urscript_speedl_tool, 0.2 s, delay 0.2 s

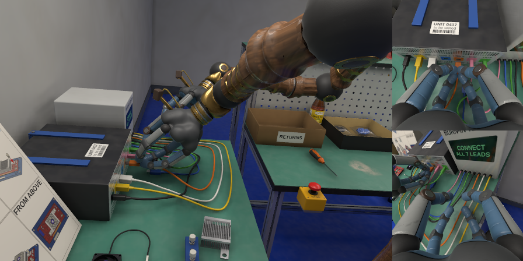R -46 394 927, -55 56 -62, 11 78 61, 36, tips 0 -28 179, 28 0 179, 0 27 179, -27 0 179. L -105 394 708, -73 68 -6, -55 -52 66, 5, tips 0 12 178, 13 0 178, 1 -12 178, -13 1 178. Camera 454, 3 39 92, 100 -8 0

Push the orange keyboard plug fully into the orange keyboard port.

speedl(in_tool([0.000, 0.000, 0.000, 0.00, 0.00, 0.00]), a=5) # right
rq_move(208) # right
set_thumb([0.000, 0.000, 0.000]) # right
set_index([0.000, 0.000, 0.000]) # right
set_middle([0.000, 0.000, 0.000]) # right
set_ring([0.000, 0.000, 0.000]) # right
speedl(in_tool([0.005, 0.008, 0.010, -0.06, 0.07, 0.01]), a=5) # left
rq_move(255) # left
set_thumb([0.000, 0.000, 0.000]) # left
set_index([0.000, 0.000, 0.000]) # left
set_middle([0.000, 0.000, 0.000]) # left
set_ring([0.000, 0.000, 0.000]) # left
